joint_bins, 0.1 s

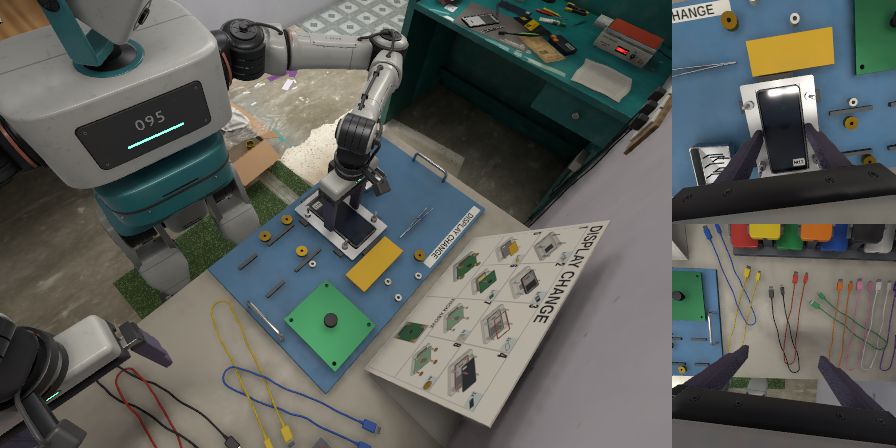R joints 110 47 -87 95 106 -106 51, 460 -241 1059, 0 0 -100, 0 -100 0, 128. L joints 78 65 -75 125 88 -96 66, 366 265 900, 0 0 -100, 11 -99 0, 78. Torso joints 327. Base. Camera 661 -81 1598, -35 39 -85, 65 76 8

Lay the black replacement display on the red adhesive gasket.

128 128 128 128 128 128 128 255 129 128 129 128 129 127 128 173 128 128 128 128
